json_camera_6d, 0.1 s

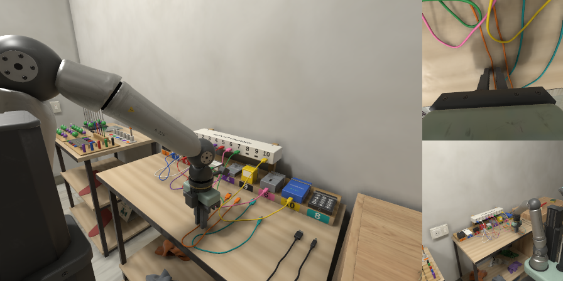R -30 244 572, -2 95 31, 69 24 -68, 14. Base. Camera 423, 2 -95 -31
{"arm": {"position": [-0.030, 0.244, 0.572], "rotation": [0.722, -0.206, 0.661, 0.692, 0.238, -0.682], "gripper": 0.014}, "base": [0.000, 0.000, 0.000]}

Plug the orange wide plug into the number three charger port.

{"arm": {"position": [-0.030, 0.246, 0.572], "rotation": [0.721, -0.207, 0.661, 0.692, 0.237, -0.682], "gripper": 0.014}, "base": [0.000, 0.000, 0.000]}
